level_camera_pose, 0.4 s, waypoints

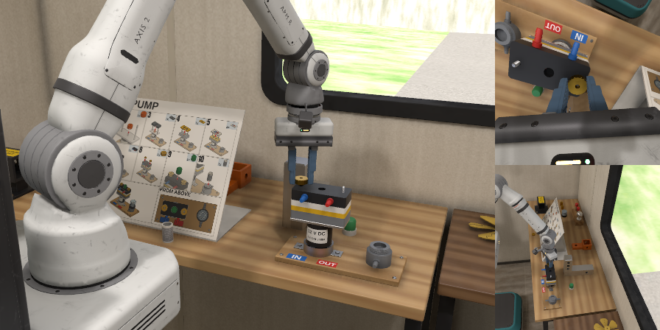R 113 398 1071, 0 100 0, -100 0 -2, 26. Base. Camera 566, 0 33 94, 100 -1 0
R528599518500600500400500498026 B500500500

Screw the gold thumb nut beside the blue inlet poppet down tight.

R528599518500600500441500581015
